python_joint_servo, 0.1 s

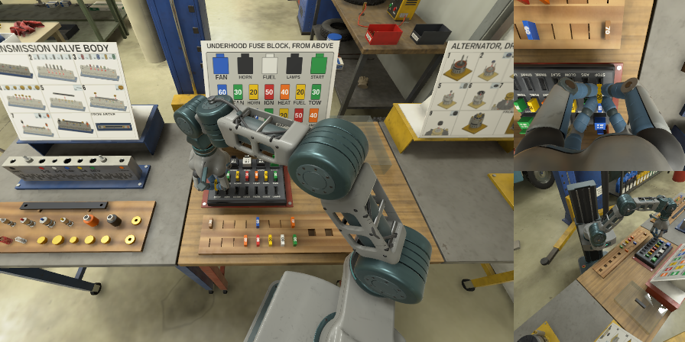R joints -7 -79 37 70 0 73 11, 263 488 100, 0 0 -100, 27 96 0, 13, tips 0 -16 156, 16 0 156, 0 16 156, -15 0 156. Torso joints 574. Base. Head 29 54. Camera 4 198 676, 51 28 -81, 48 -88 0
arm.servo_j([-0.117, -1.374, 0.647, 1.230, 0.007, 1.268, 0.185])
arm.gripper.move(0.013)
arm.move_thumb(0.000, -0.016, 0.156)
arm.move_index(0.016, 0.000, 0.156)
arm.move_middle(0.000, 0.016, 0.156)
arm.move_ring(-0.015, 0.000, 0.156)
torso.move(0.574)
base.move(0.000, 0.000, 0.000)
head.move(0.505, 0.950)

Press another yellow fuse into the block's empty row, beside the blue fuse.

arm.servo_j([-0.113, -1.382, 0.649, 1.237, 0.020, 1.255, 0.182])
arm.gripper.move(0.000)
arm.move_thumb(0.000, -0.006, 0.150)
arm.move_index(-0.001, 0.000, 0.146)
arm.move_middle(0.000, -0.002, 0.145)
arm.move_ring(0.004, 0.000, 0.145)
